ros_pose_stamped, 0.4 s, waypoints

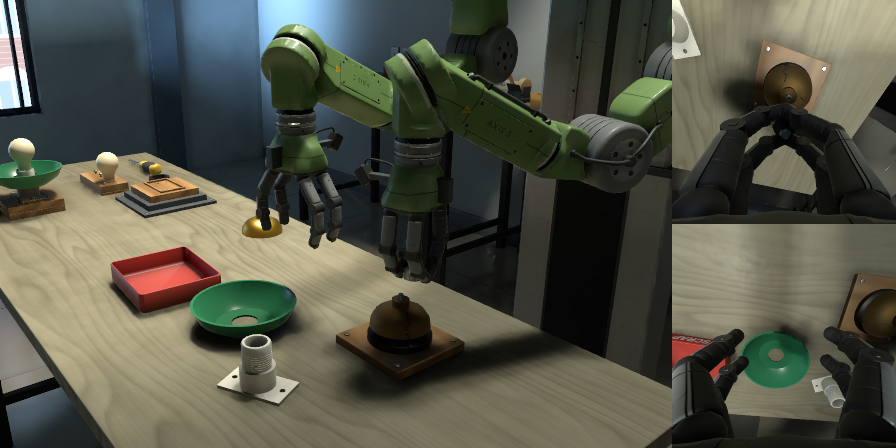R 484 -222 136, 0 0 -100, 0 100 0, 89, tips 18 -52 146, 18 53 147, -18 53 147, -18 -53 147. L 474 -7 125, 0 0 -100, -99 -14 0, 0, tips 19 1 145, 18 -4 145, -18 -2 144, -18 4 145. Base. Camera 1129 482 480, -68 -65 -33, -69 72 0
right_pose: {position: {x: 0.4838, y: -0.2219, z: 0.1359}, orientation: {x: 0.000, y: -1.000, z: 0.000, w: 0.001}}
right_gripper: {position: 0.0888}
right_thumb: {thumb_x: 0.0184, thumb_y: -0.0522, thumb_z: 0.1463}
right_index: {index_x: 0.0184, index_y: 0.0526, index_z: 0.1466}
right_middle: {middle_x: -0.0184, middle_y: 0.0526, middle_z: 0.1466}
right_ring: {ring_x: -0.0184, ring_y: -0.0527, ring_z: 0.1465}
left_pose: {position: {x: 0.4741, y: -0.0074, z: 0.1247}, orientation: {x: -0.755, y: 0.656, z: 0.001, w: 0.002}}
left_gripper: {position: 0.0000}
left_thumb: {thumb_x: 0.0195, thumb_y: 0.0014, thumb_z: 0.1454}
left_index: {index_x: 0.0184, index_y: -0.0042, index_z: 0.1454}
left_middle: {middle_x: -0.0184, middle_y: -0.0017, middle_z: 0.1444}
left_ring: {ring_x: -0.0184, ring_y: 0.0045, ring_z: 0.1451}
base: {forward: 0.0000, left: 0.0000, turn_left: 0.000}

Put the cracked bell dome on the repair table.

right_pose: {position: {x: 0.4788, y: -0.1272, z: 0.1312}, orientation: {x: 0.000, y: -1.000, z: 0.000, w: 0.000}}
right_gripper: {position: 0.0892}
right_thumb: {thumb_x: 0.0184, thumb_y: -0.0523, thumb_z: 0.1462}
right_index: {index_x: 0.0184, index_y: 0.0527, index_z: 0.1462}
right_middle: {middle_x: -0.0184, middle_y: 0.0527, middle_z: 0.1462}
right_ring: {ring_x: -0.0184, ring_y: -0.0528, ring_z: 0.1462}
left_pose: {position: {x: 0.4888, y: 0.0891, z: 0.1305}, orientation: {x: -0.754, y: 0.656, z: 0.001, w: 0.002}}
left_thumb: {thumb_x: 0.0185, thumb_y: -0.0045, thumb_z: 0.1422}
left_index: {index_x: 0.0184, index_y: 0.0048, index_z: 0.1414}
left_middle: {middle_x: -0.0184, middle_y: 0.0053, middle_z: 0.1414}
left_ring: {ring_x: -0.0184, ring_y: -0.0035, ring_z: 0.1412}
base: {forward: 0.0001, left: 0.0000, turn_left: 0.000}
